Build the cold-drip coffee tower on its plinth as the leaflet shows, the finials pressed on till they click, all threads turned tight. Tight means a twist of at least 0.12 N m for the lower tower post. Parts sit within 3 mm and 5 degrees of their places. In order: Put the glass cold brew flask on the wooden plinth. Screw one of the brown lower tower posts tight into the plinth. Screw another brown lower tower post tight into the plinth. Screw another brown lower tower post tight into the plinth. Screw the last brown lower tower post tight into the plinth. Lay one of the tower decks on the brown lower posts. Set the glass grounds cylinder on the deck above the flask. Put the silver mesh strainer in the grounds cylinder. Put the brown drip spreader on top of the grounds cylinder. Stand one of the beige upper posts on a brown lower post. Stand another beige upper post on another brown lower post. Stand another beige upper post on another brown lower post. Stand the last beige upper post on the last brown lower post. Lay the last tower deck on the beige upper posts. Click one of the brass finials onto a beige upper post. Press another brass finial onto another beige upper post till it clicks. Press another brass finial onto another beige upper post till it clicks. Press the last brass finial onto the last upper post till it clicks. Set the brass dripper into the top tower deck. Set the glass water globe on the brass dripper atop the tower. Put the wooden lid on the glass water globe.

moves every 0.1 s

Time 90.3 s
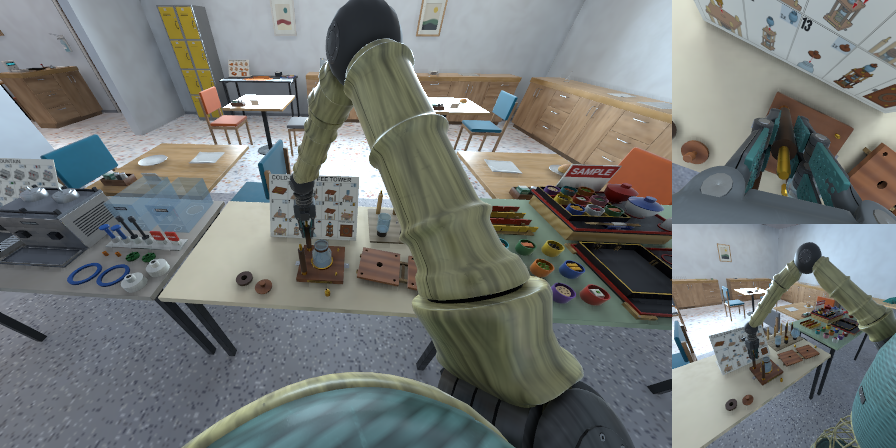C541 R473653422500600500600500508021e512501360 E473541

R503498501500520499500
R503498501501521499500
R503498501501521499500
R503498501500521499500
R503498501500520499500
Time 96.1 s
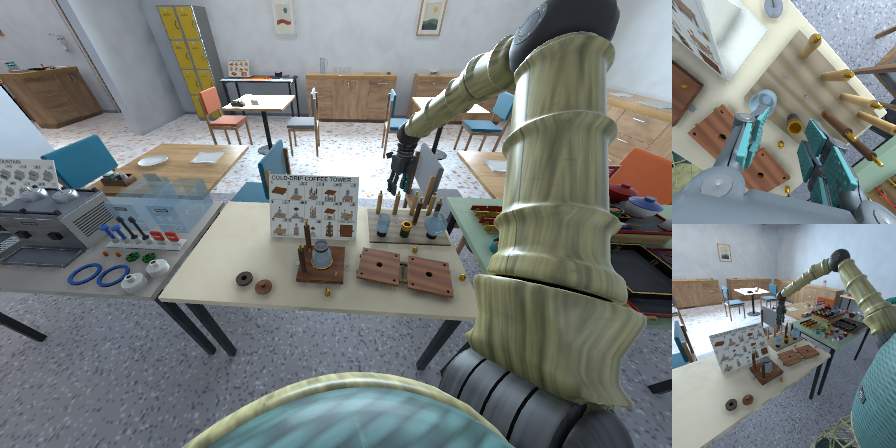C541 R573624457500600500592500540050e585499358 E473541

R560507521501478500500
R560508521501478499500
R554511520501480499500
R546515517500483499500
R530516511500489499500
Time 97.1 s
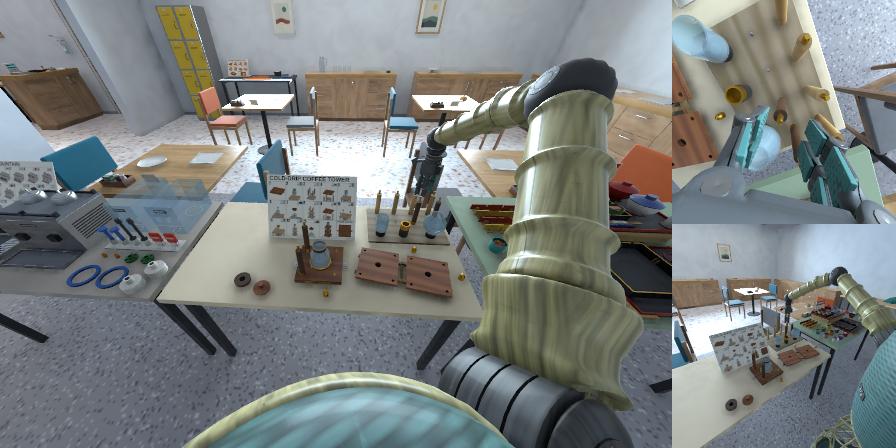C541 R602634467500600500570500571050e602519360 E473541

hold
hold
R497499498
R496499498e507510501
R496500498e506509500
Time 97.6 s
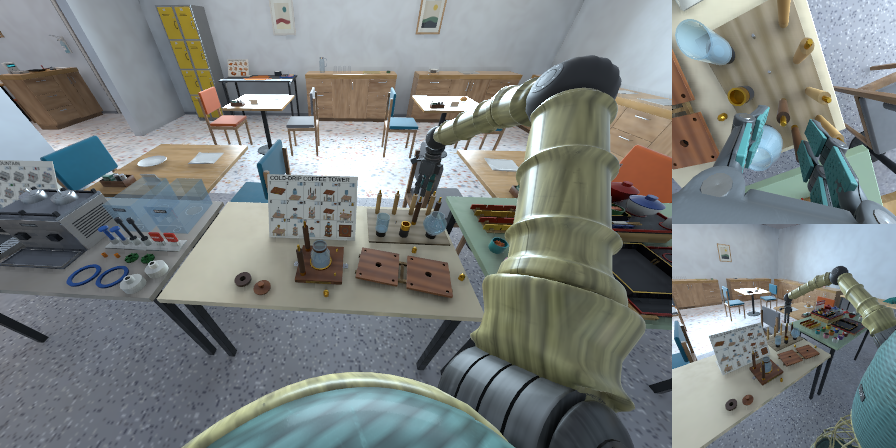C541 R601633467500600500570500571050e603518360 E473541

hold
R501501500
hold
hold
R505510500500500501500
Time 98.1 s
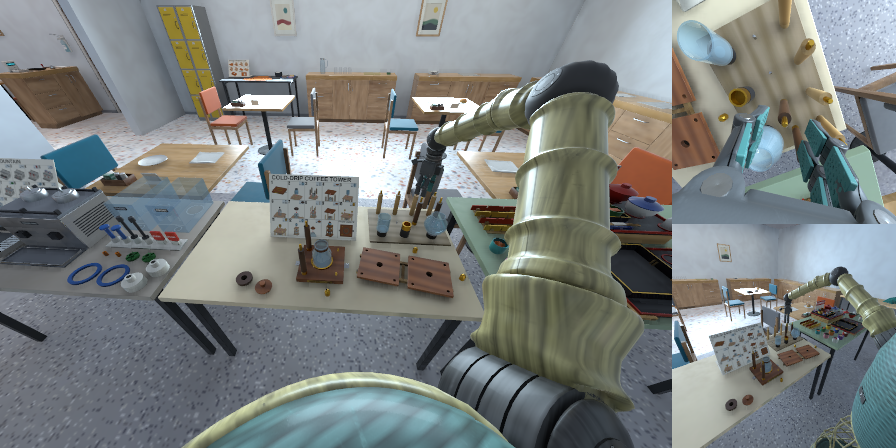C541 R603632468500600500570500571050e606519362 E473541

R505516500
R502522500
R499526500
R498529499
R498529498
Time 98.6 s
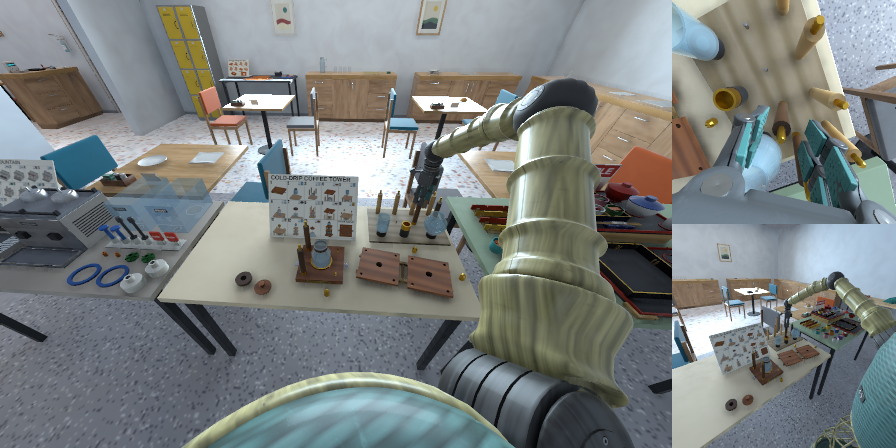C541 R604647468499600500570501571050e605526364 E473541

R499526498
R500521499
R499516499
R499511499
R499506499
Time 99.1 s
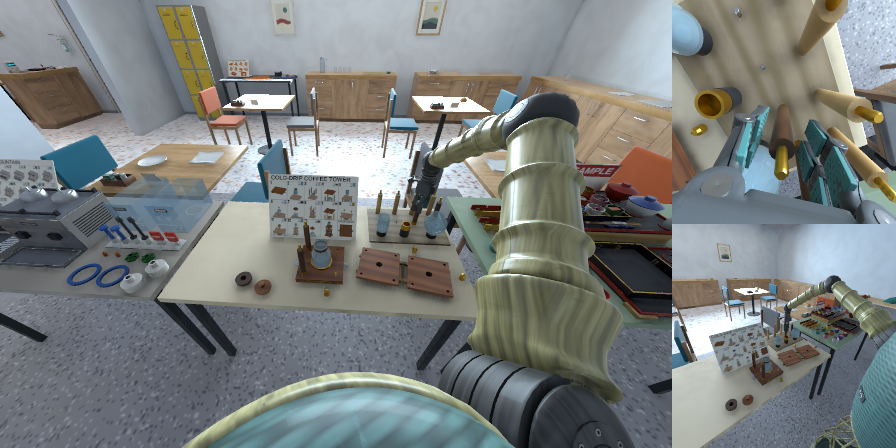C541 R604657468500600500570501571050e604532367 E473541

hold
hold
hold
hold
hold
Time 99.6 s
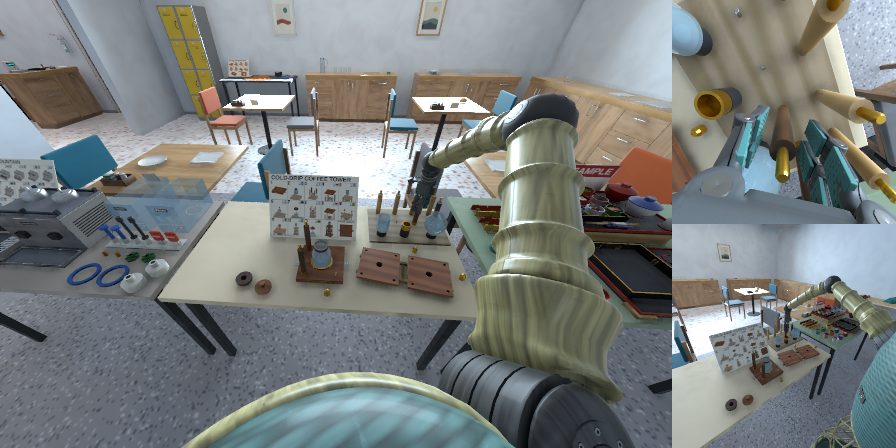C541 R604657468499600500570500571050e604532368 E473541

R502500500
R503500501
hold
R501500500
hold
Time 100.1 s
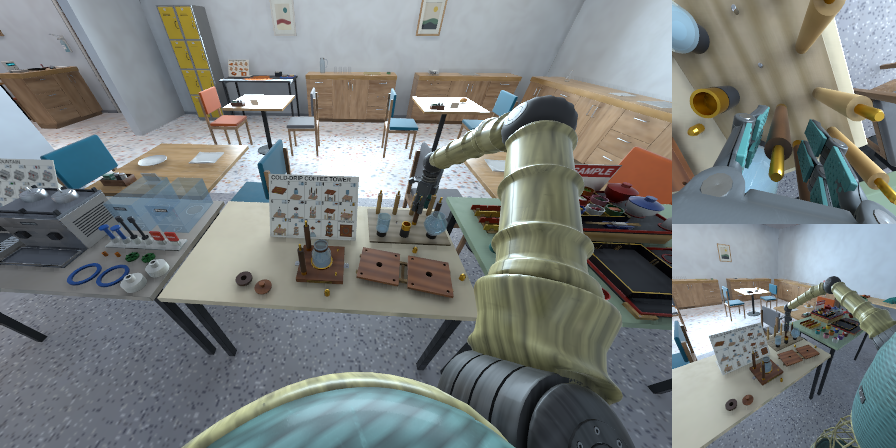C541 R605658468499600500570501571050e605533368 E473541

hold
R495498498
R492498497
R493498498
hold
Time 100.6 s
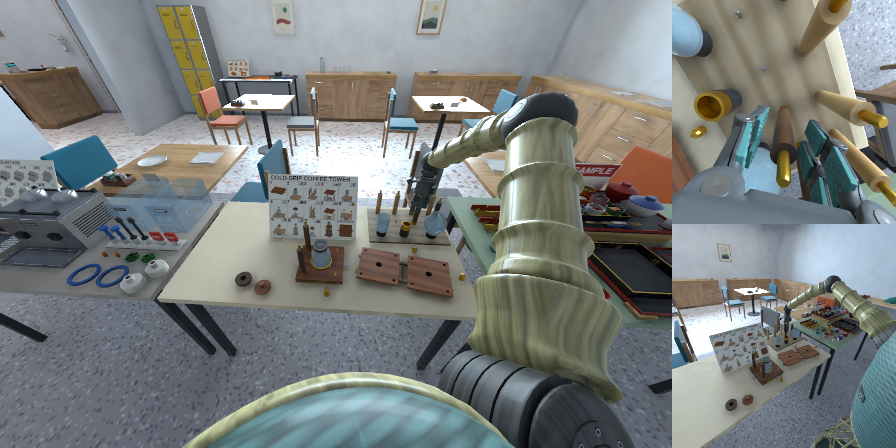C541 R603657468499600500570500571050e603532367 E473541

hold
hold
R500500499500500500460
R500500499500500500460
R500500500500500500460
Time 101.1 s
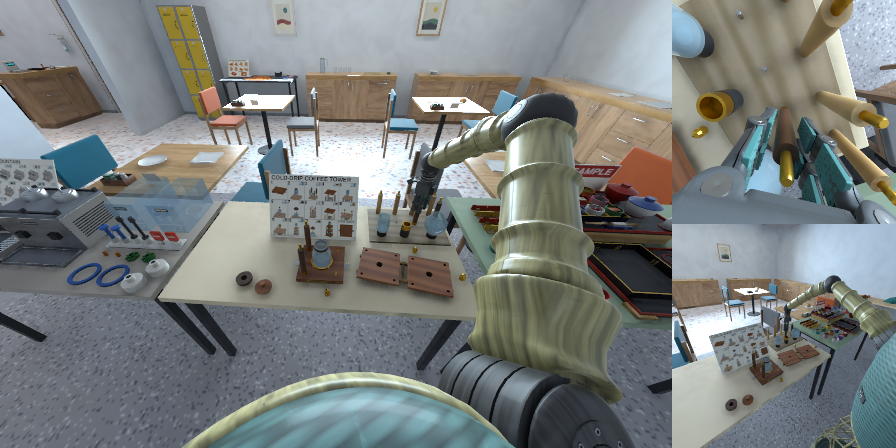C541 R604657468500600500570500571021e604532368 E473541

R501500500500500500469
hold
hold
R499499499
R499494499
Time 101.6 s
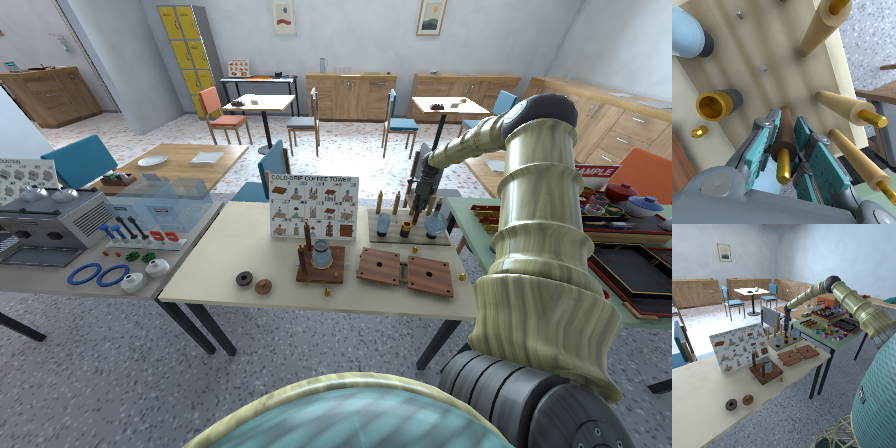C541 R604657468500600500570500571021e604532368 E473541

R499487500
R499477500
R499471499
R499475499
R499482499
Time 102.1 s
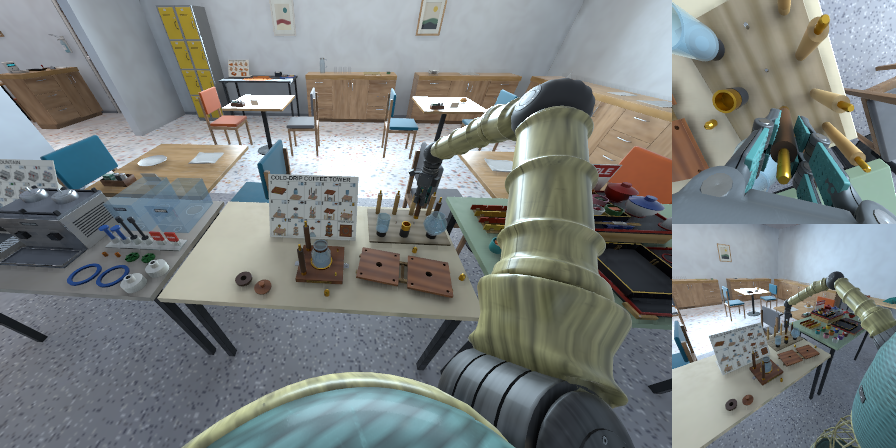C541 R603646468499600500570500571021e604526365 E473541

R498491500500500500500e504499497
hold
R500499499
hold
hold
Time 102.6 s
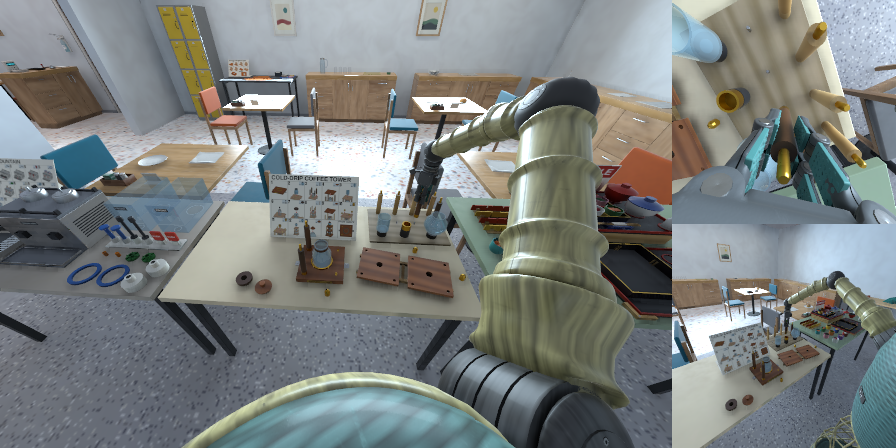C541 R604645468499600500570500571021e606525364 E473541

hold
hold
R500499500
hold
hold
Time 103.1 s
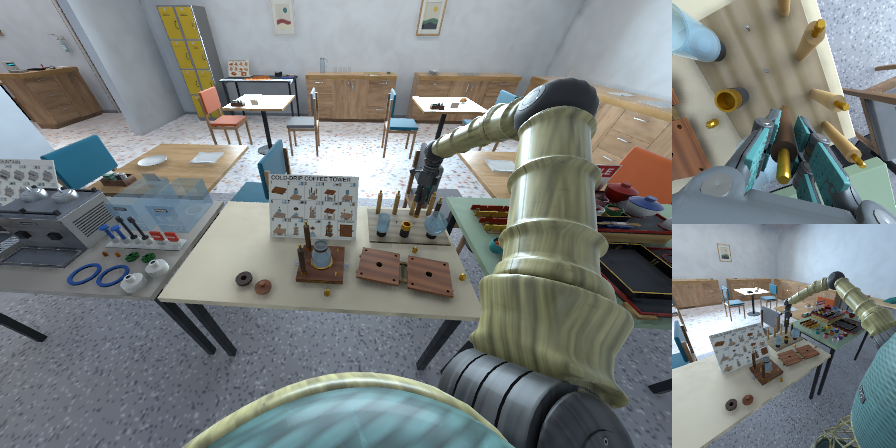C541 R604645468499600500570500571020e605526364 E473541

hold
R497489497
R494479494500499500500
R484470486500491500500
R473468477500481500500
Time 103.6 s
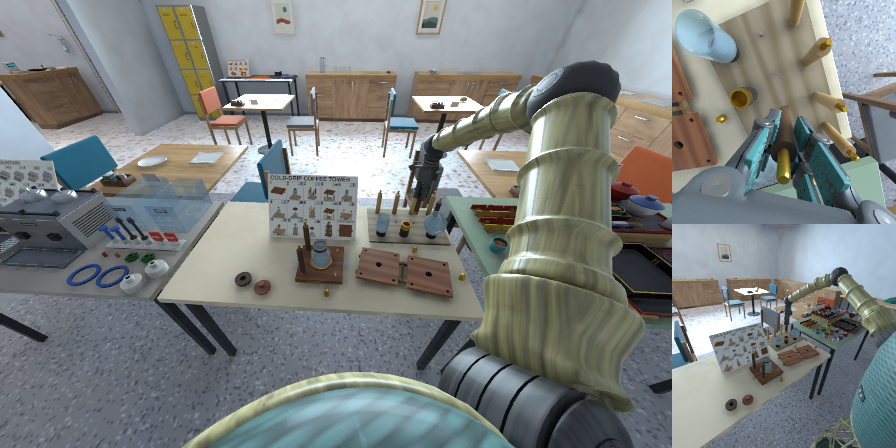C541 R600638465499600500566500575020e605519360 E473541

R463472469500473500500
R457478464499469499500e511480481
R454485462499467499500e512485483
R454491462499466500500
R454495462499466501500
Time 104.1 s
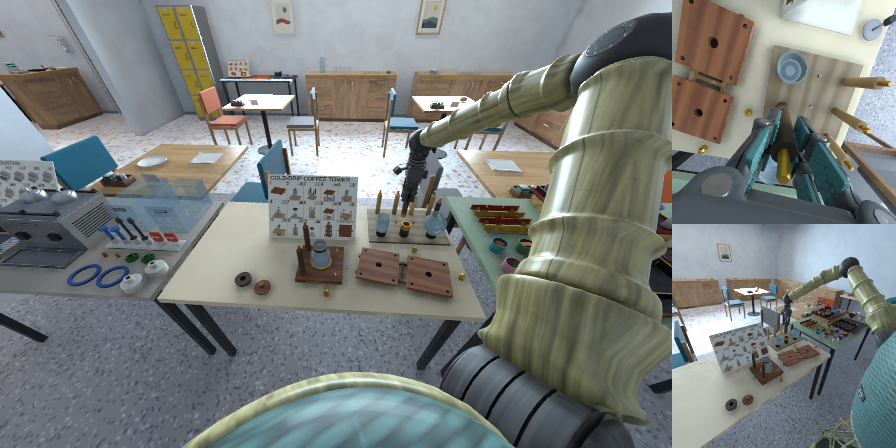C541 R576628445500600500510500599020e609505350 E473541

R456498462499466501500
R458501462499466500500
R459503463499467501500e506498494
R459504463499467501500e505500496
R456504462499466501500e502500499
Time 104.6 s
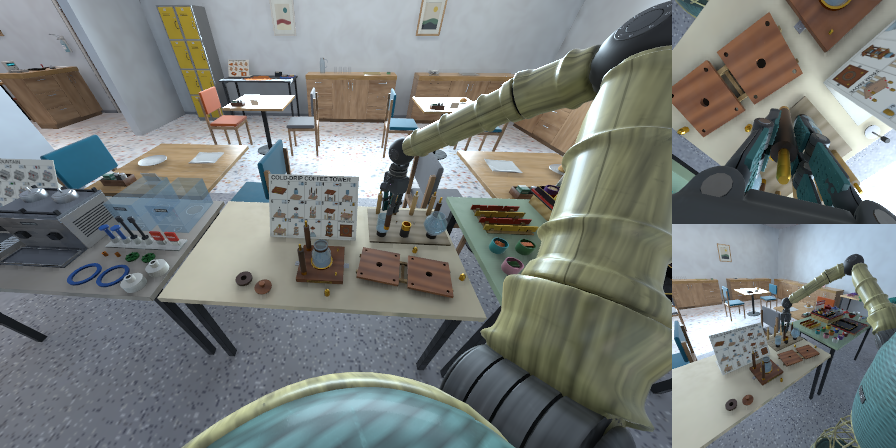C541 R555629426500600500450500587020e612502346 E473541

R454503461500466500500e497499501
R454504461500467500500
R456505461499467500500
R457507462499466501500
R457509463499467501500e489503510
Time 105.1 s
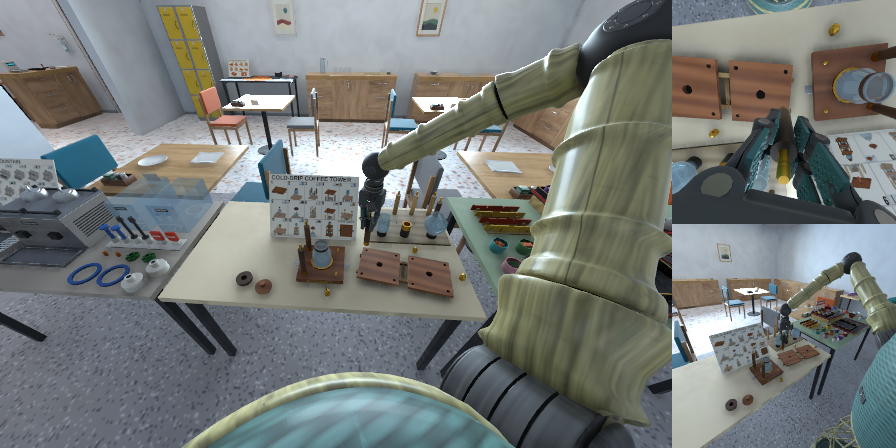C541 R534631408501600500411501546020e607500349 E473541

R457510463499467501500e485504512
R457512462500467500500e480504514
R458513463500467501500
R462515467499470501500
R469518472499475501500
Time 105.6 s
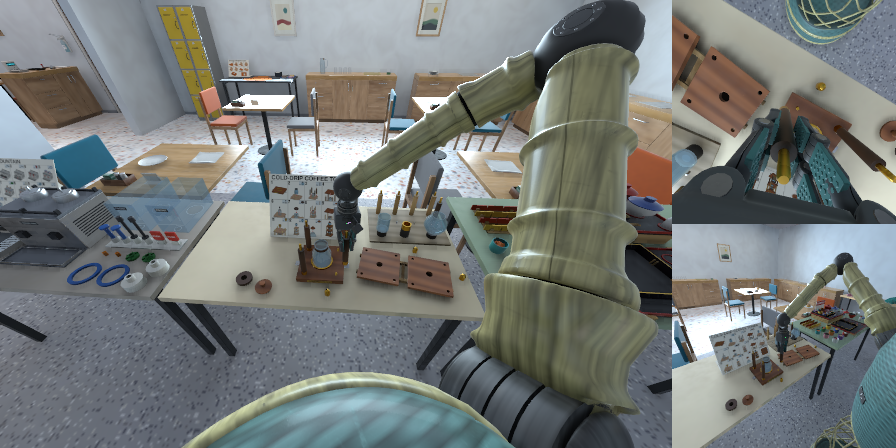C541 R510639388501600499401501484020e595502356 E473541

R479518481500484501500
R488516490500494501500
R495509496
R499503499500500500500
hold
hold
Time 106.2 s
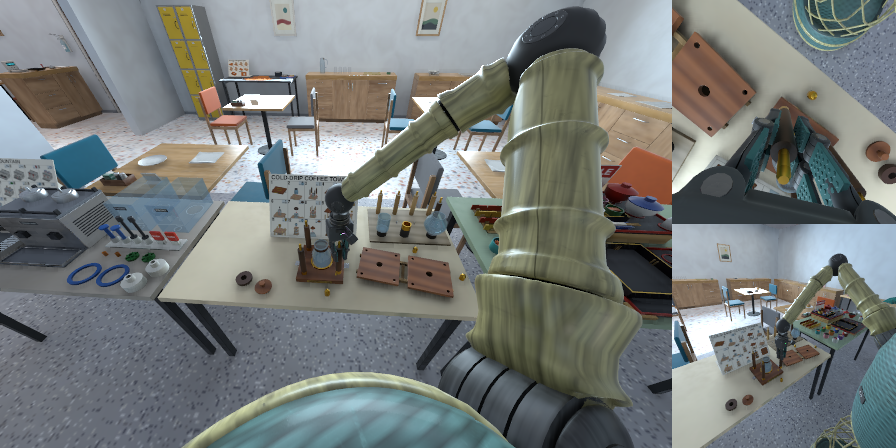C541 R505645384500600499404500474020e588503361 E473541

hold
hold
hold
R499499500
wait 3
R499500501
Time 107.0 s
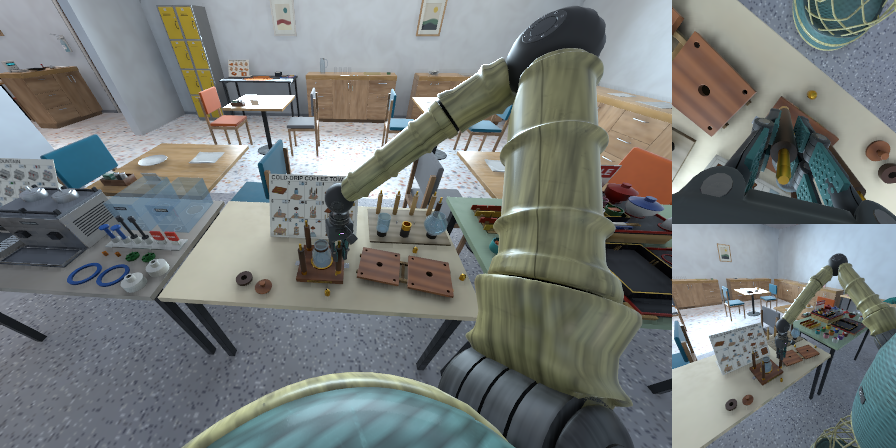C541 R505644384501600500403500474020e588503361 E473541

R498501502
R498502503
R498503503
R497503503
R497503503
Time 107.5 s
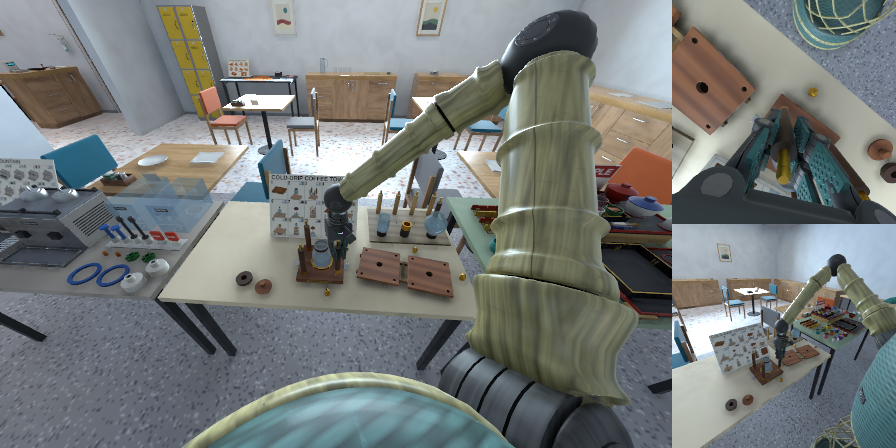C541 R504646386501600499403500474020e586504362 E473541

R498503503e499505504
R498503502
R498503502
R498504502500500499500
R498504502
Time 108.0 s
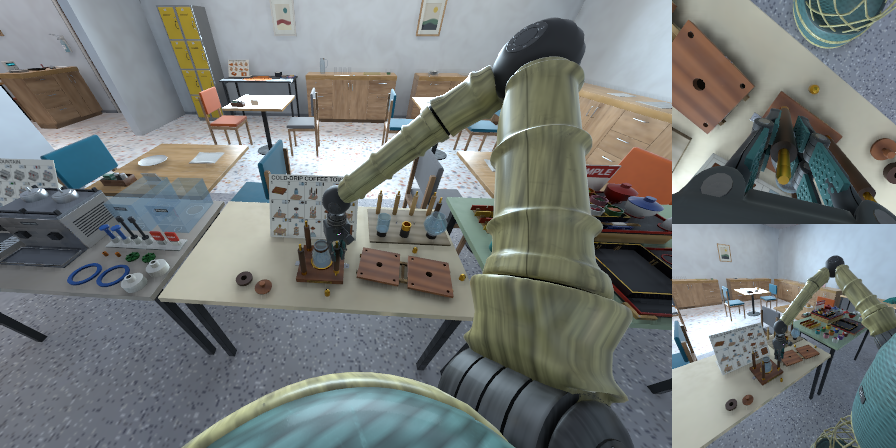C541 R503648388501600499403501474020e584506364 E473541

R499504501
R500504500
R500505500
R499505500
R499505499
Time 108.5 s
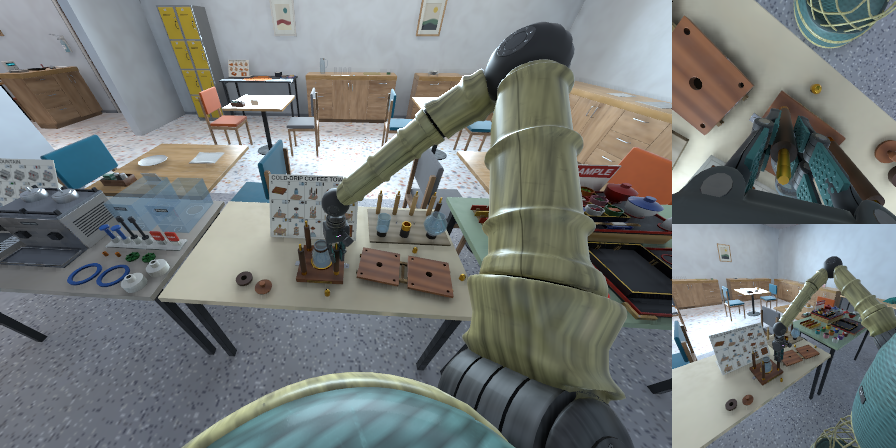C541 R503651388501600499403501474020e583508365 E473541

R500505499
R500505499
R500504500
R500504500
R500506500
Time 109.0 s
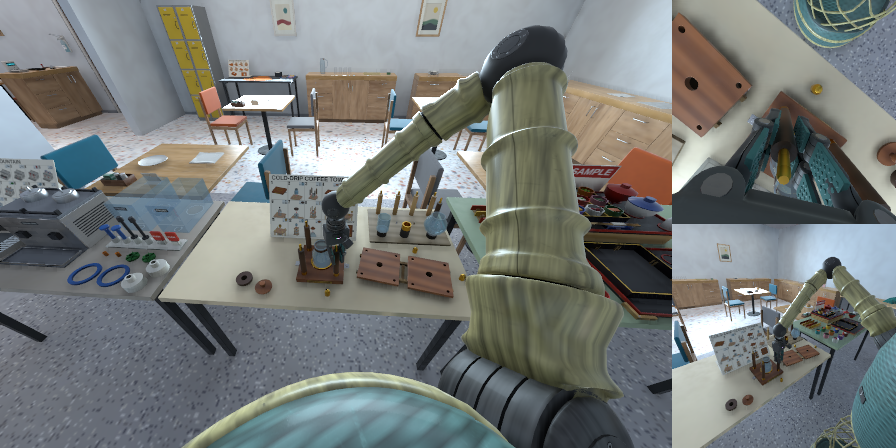C541 R503653388501600499403501474021e581508366 E473541

R500500500
hold
hold
hold
hold
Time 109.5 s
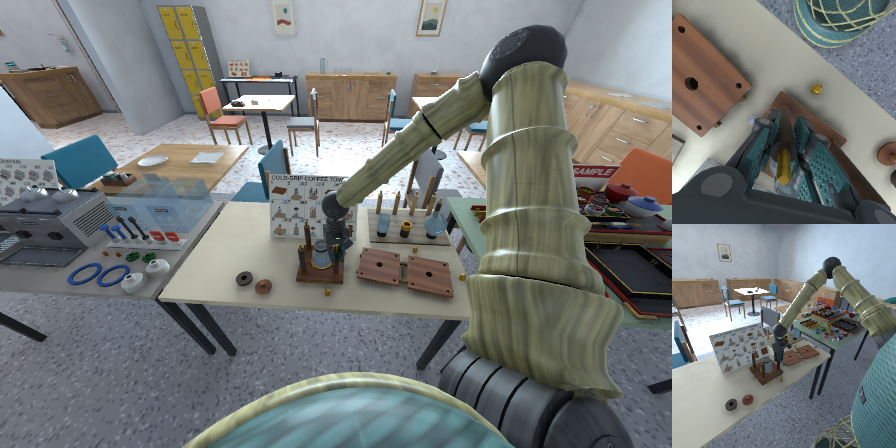C541 R503653388501600499403501474020e581508366 E473541

hold
R500500500500512500500
R500500500500526500500
R500500500500539499500e485488497
R500500500500548499500
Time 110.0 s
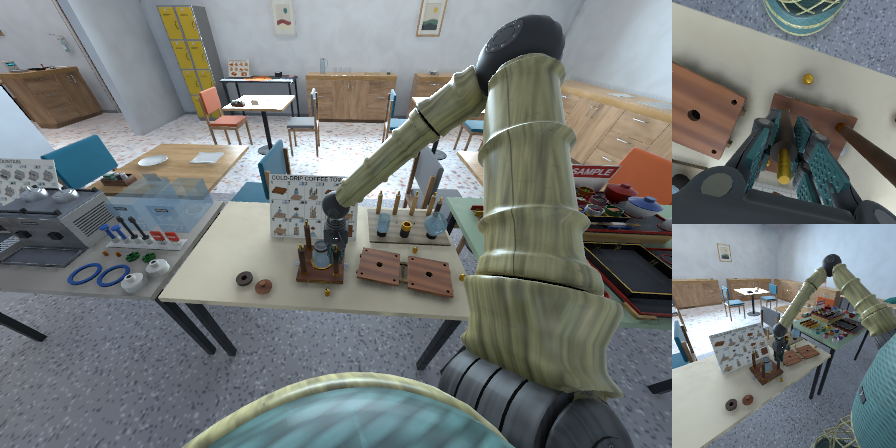C541 R503653388501600499401501517020e578505365 E473541

R501500500501553499500
R500500500501554498500e467479493
R500499500500554498500
R501499500500554499500
R501499501501553499500
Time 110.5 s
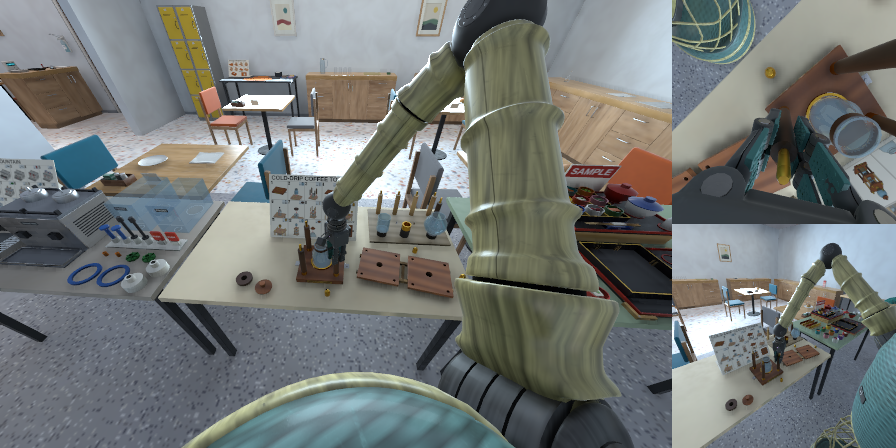C541 R503653388500600499461501592020e562495361 E473541

R501499501501553498500
R501499501501554498500
R501499501501554499500
R501499501501554499500e462489488
R501499502501553498500
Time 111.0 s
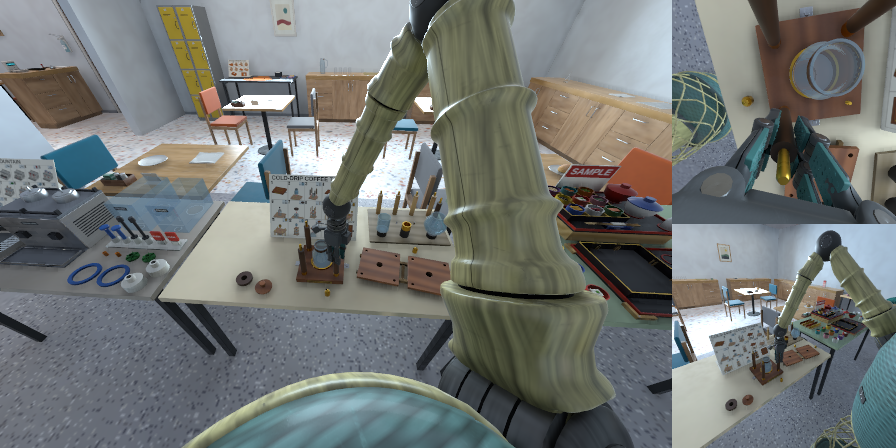C541 R503653388500600499557501582020e542487356 E473541

R502499502501553498500
R502499502502553498500
R502499502502554498500
R502499502502554499500
R502499502502554499500
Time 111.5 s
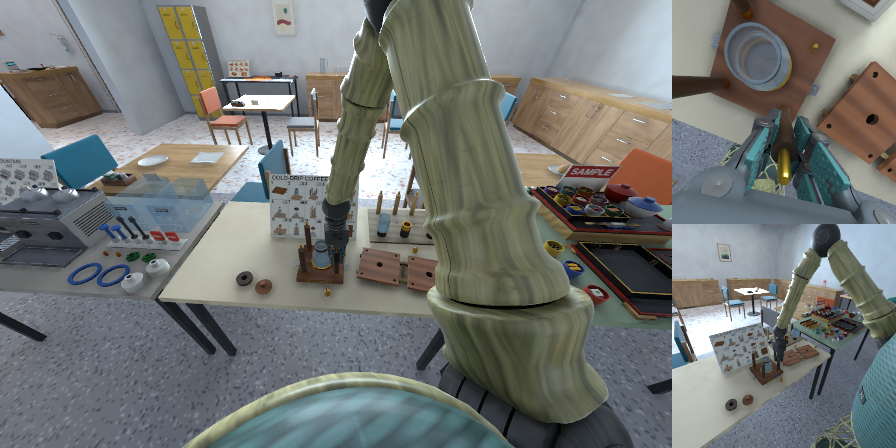C541 R503654388500600499600500497020e525484350 E473541

R503499503501554498500
R503499503501553498500
R503499503502553498500
R503499503502554498500e469501488
R504499503502552498500
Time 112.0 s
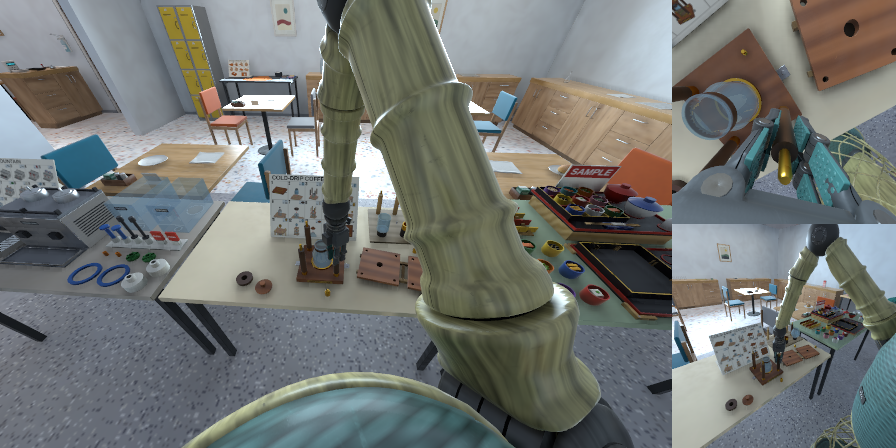C541 R502654388501600498552498414020e511484346 E473541

R504499503502543498500
R504499503502531498513
R504499503501506499500
R504499503501480499500
R501500500500460499500
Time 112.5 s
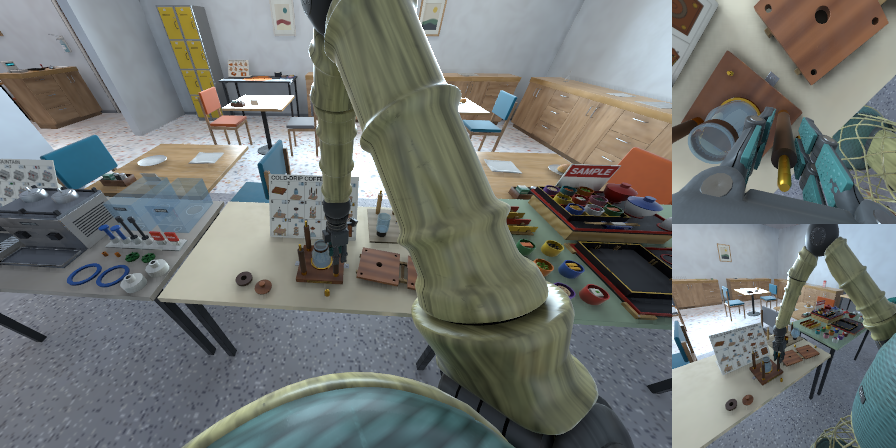C541 R503653388501600499532499405034e505485344 E473541

R498500499499449499500
R497500499499444500500
R499500499499444500500
R500500499499444500500
R499500499499444500500
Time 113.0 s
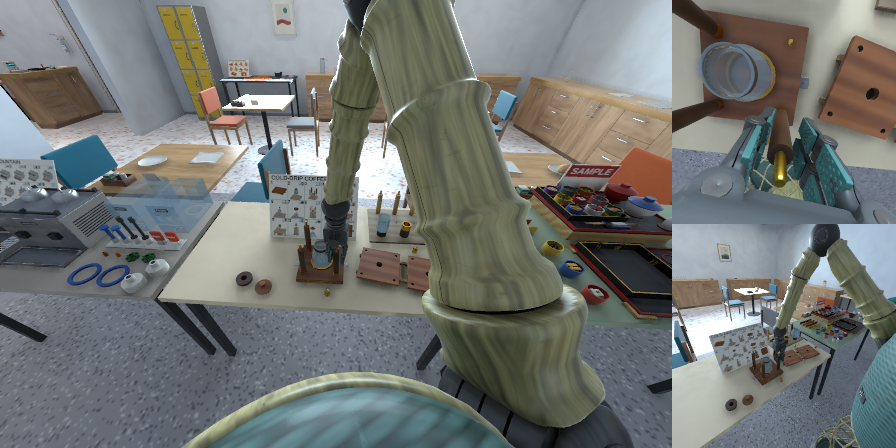C541 R503653388502600500599498487034e518484348 E473541

R499500499499445500500
R500500500499445500500
R499500499499444501500e537505513
R499500499499444501500
R500500499499445500500
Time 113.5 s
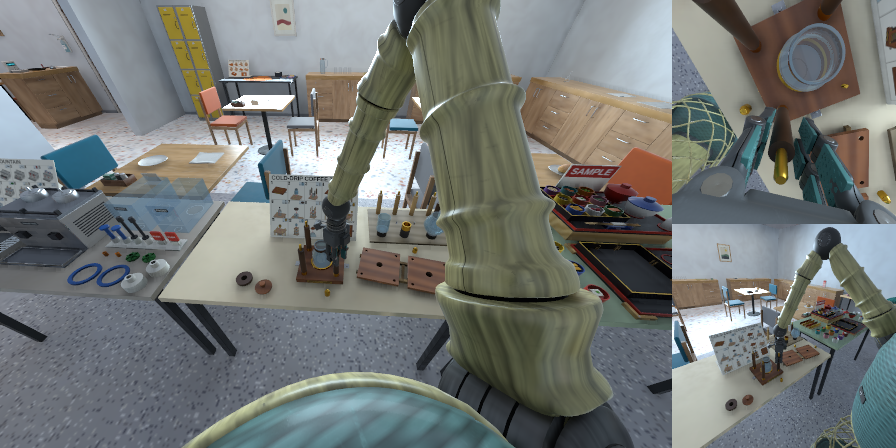C541 R503654388501600500561500579034e535486354 E473541

R500500499499445500500
R499500499499445500500
R500500500499444501500e545516513
R500500500499444501500
R500500499499444501500e543520512
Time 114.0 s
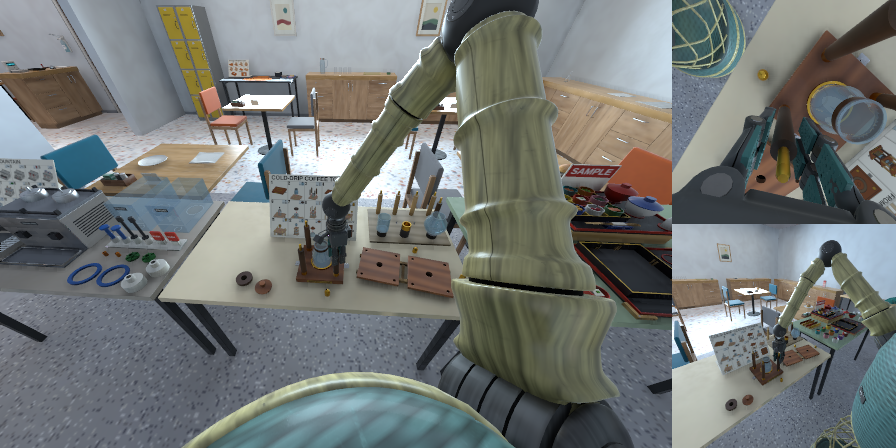C541 R503653388501600499462501593034e557493360 E473541

R499500499500444500500e540521511
R499500500500444500500
R499500500499445501500
R499500499499445501500
R499500499500446501500
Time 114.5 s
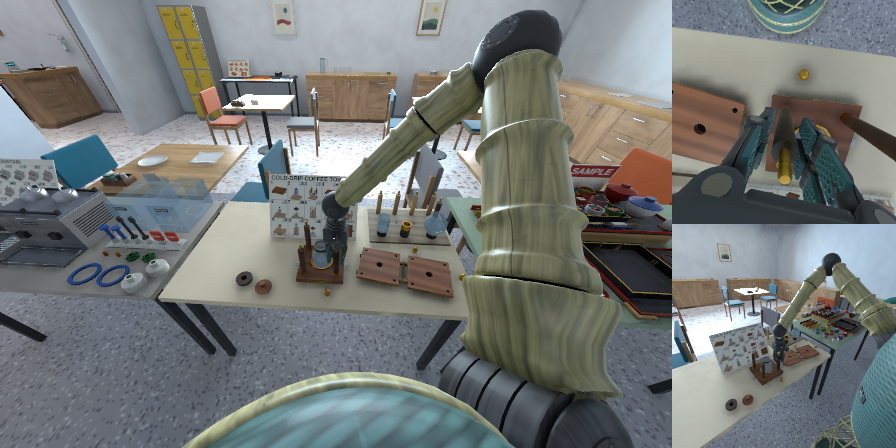C541 R503654388501600499401502515034e575504365 E473541

R499499499500447501500e523518505
R500500499499455500500
R500500500500467500466
R499500500500491500500e505504501
R499499499500517500500
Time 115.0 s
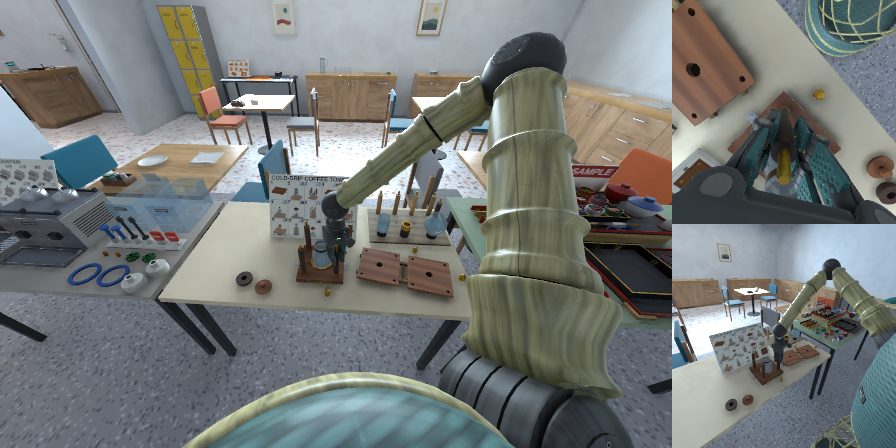C541 R503654388502600499407501464021e583510367 E473541

R501500500500537500500
R500500500500548500500e482484496
R500499500501554499500e478482495
R500499500501556499500
R501499500501556499500
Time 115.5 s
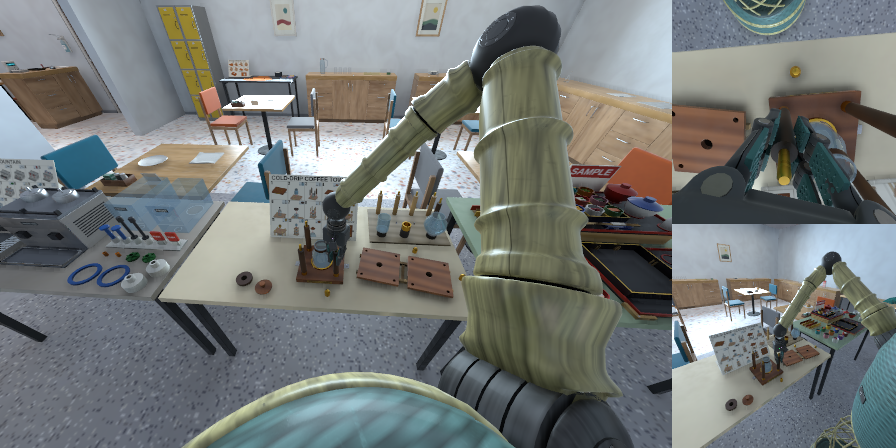C541 R503654388500600499415501552021e574503365 E473541

R501499500500556498500
R501499500500557498500e462479490
R501499500500556498500
R501499501501556498500
R501499501501556498500
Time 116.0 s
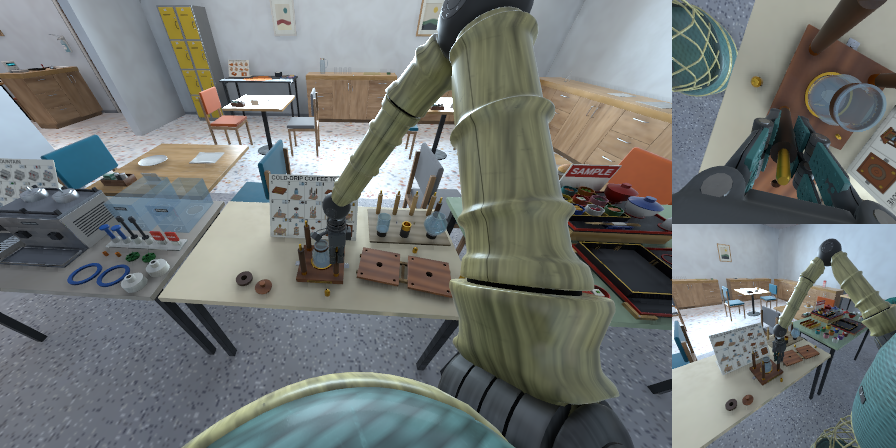C541 R503654388500600499503501600021e555492360 E473541

R501499501501556498500e457484487
R501499501501556499500
R501498501501556499500
R502498502501557498500
R502498502502556498500
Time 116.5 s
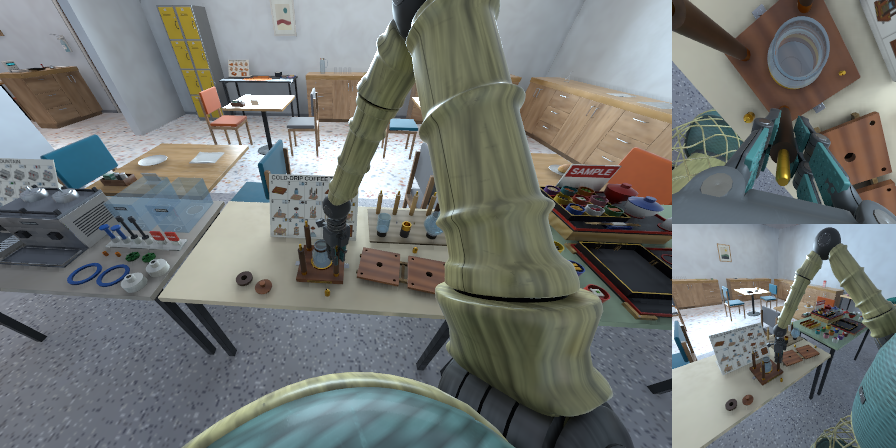C541 R503654388500600499588501547021e535486354 E473541

R502498502502556498500
R502498502502556498500
R502498503501556498500
R503498503501556498500
R503498503502557498500e467499487
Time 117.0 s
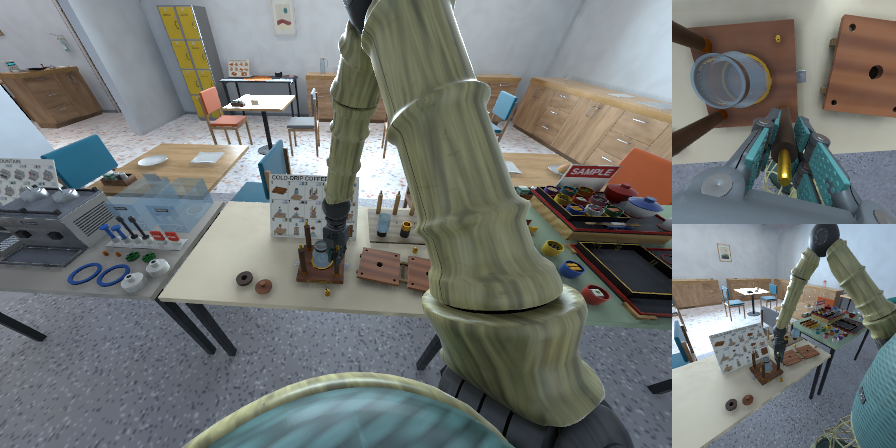C541 R503654387500600498585499448021e519484348 E473541

R503498503502557498500
R503498503502555498500
R504498503502547498500
R504498503502537498500
R504498503502522498500
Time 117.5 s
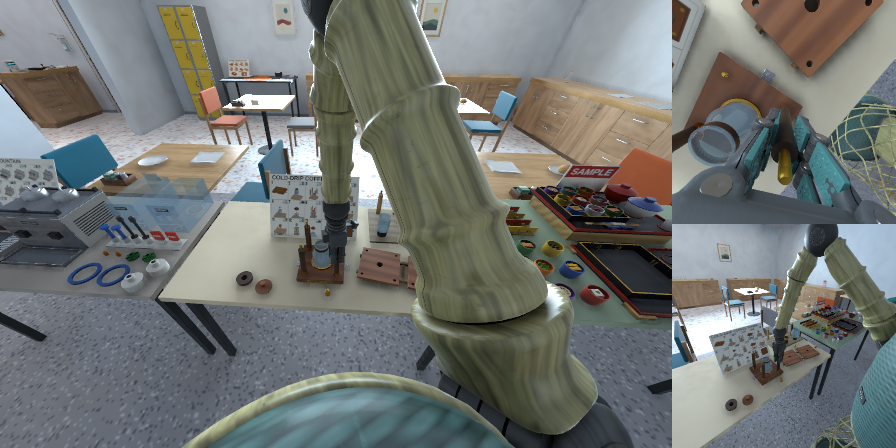C541 R502654387500600498518498402021e506485344 E473541

R504498503501509498500
hold
hold
R501500500500500500500
hold
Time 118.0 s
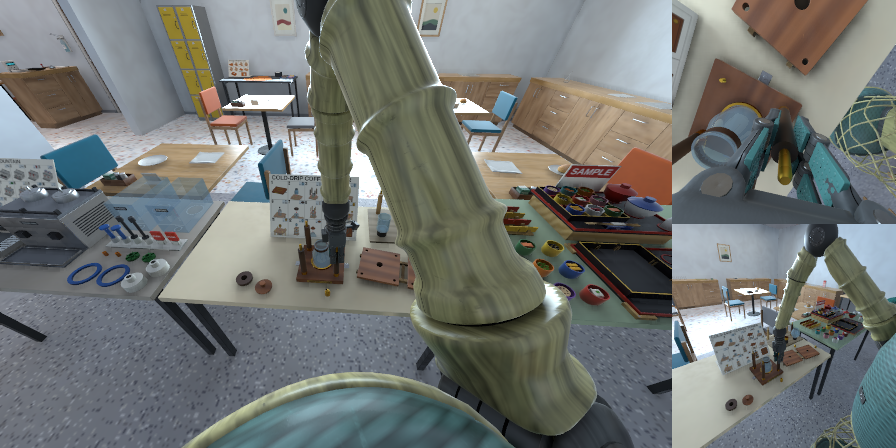C541 R502654387500600498513498401021e504485343 E473541

hold
R501500500
R500500500500500500500
hold
hold
hold
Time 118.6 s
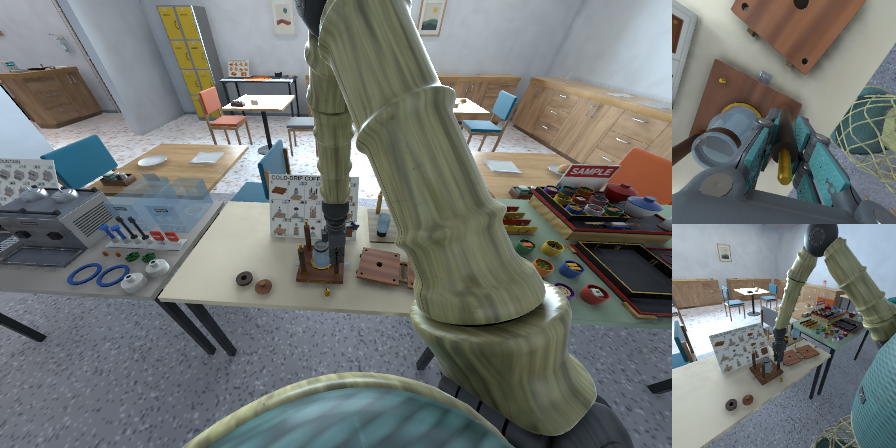C541 R502654387500600498512498401021e504485343 E473541

R502499501501485498513
R503498503501471498500
R503498502500458499500
R501499500499449500500
R499500499499444500500
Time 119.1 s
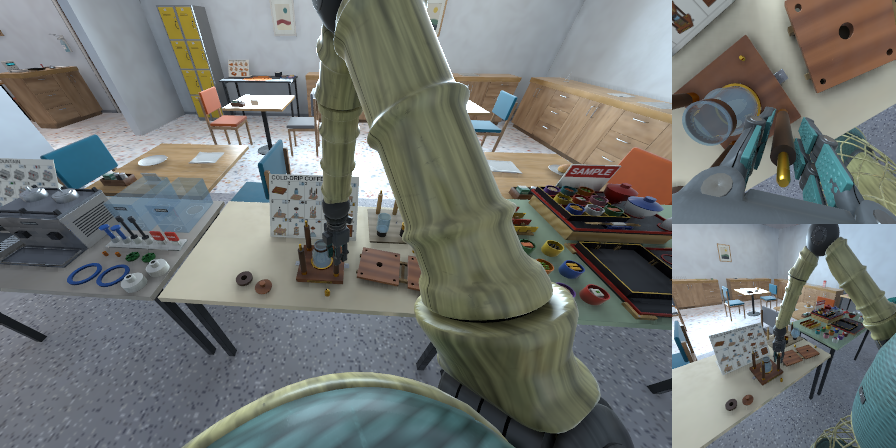C541 R503653388502600500565499424034e510484345 E473541

R499500499499445500500
R499500499499444500500
R499500500499444500500
R499500500499444500500e533503512
R499500499499445500500
